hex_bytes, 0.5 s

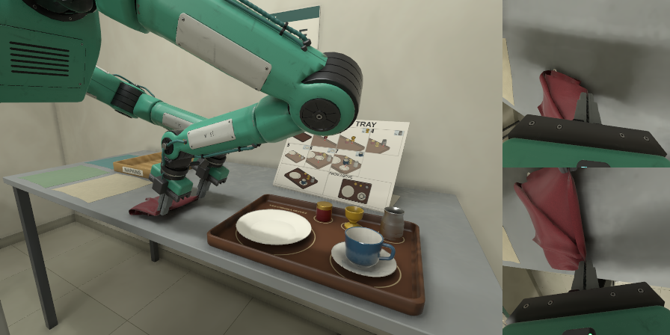R -244 295 672, -36 91 22, 78 42 -46, 2. L -162 297 804, -37 91 21, 78 42 -46, 2. Base. Camera 335, 0 25 97, 100 0 0

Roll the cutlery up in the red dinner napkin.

80388485A800800800FF880C86C855800800800FF0800800800
